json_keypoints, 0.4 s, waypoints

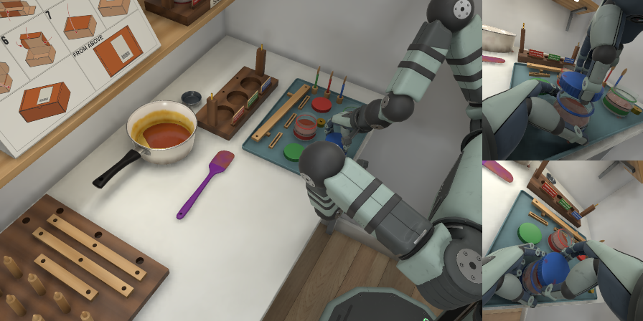R 409 -157 90, -1 -2 -100, 86 -51 0, 56, tips 13 4 104, 20 72 105, 5 72 105, -8 36 47. L 409 -149 32, 0 -92 -40, -100 0 -1, 81, tips 13 8 104, 20 -86 105, 5 -87 105, -9 -33 55. Base. Camera 222 718 971, 32 -57 -76, -85 -52 3
{"right": {"points": [411.0, -154.9, 209.8, 376.7, -137.7, 89.9, 442.0, -176.2, 89.7], "thumb": [13.1, 3.8, 104.4], "index": [20.3, 72.4, 105.2], "middle": [5.5, 72.0, 104.9], "ring": [-8.4, 36.0, 46.7]}, "left": {"points": [408.3, -39.0, 79.3, 358.6, -149.1, 30.9, 459.1, -149.1, 32.1], "thumb": [12.7, 7.6, 104.1], "index": [19.7, -86.3, 105.3], "middle": [5.4, -87.0, 105.4], "ring": [-8.5, -33.2, 55.4]}, "base": [0.0, 0.0, 0.000]}

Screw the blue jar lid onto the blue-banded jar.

{"right": {"points": [411.0, -154.4, 209.8, 383.1, -141.3, 89.9, 435.5, -172.1, 89.7], "thumb": [15.3, 34.7, 99.5], "index": [19.2, 56.0, 104.1], "middle": [5.3, 56.7, 102.0], "ring": [-8.3, 36.0, 46.6]}, "left": {"points": [407.9, -48.7, 74.9, 358.2, -158.8, 26.3, 458.7, -158.7, 27.5], "thumb": [12.7, 7.7, 104.4], "index": [19.6, -86.1, 105.7], "middle": [5.5, -86.9, 105.4], "ring": [-8.5, -34.2, 55.3]}}
